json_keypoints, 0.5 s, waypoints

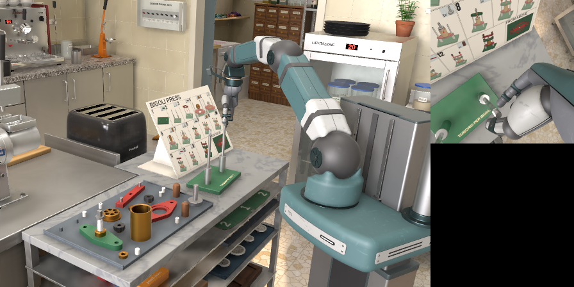R -6 -616 211, 41 44 -80, -54 -58 -60, 11, tips 15 28 125, 15 66 125, 6 43 74. Base. Camera 809 715 670, -48 -82 -33, -87 49 6
{"arm": {"points": [-55.0, -669.5, 306.2, 2.8, -607.2, 220.1, -14.3, -625.6, 201.1], "thumb": [15.2, 28.1, 124.7], "index": [15.4, 65.7, 125.1], "middle": [6.4, 43.4, 73.7]}, "base": [0.0, 0.0, 0.000]}

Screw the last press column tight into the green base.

{"arm": {"points": [27.1, -682.9, 306.0, -6.6, -604.9, 219.9, 3.3, -627.9, 200.9], "thumb": [15.3, 28.0, 124.7], "index": [15.2, 65.5, 125.1], "middle": [6.4, 43.7, 73.7]}}
